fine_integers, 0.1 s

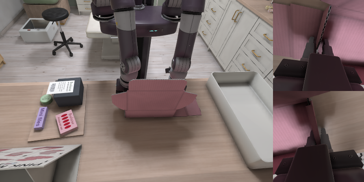R 473 -95 851, 1 -10 -99, -4 -99 10, 16. L 484 132 839, 12 -1 -99, -4 -100 0, 26. Base. Camera 927 -103 1446, -65 9 -76, 8 100 5
47265,-9511,85124,30380,-536,117,1564,48375,13158,83875,31308,-572,1912,2567,0,0,0

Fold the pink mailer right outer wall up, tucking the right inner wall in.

47298,-9470,84682,30243,-535,44,979,48287,13046,88162,31312,-583,1977,2567,4,0,0
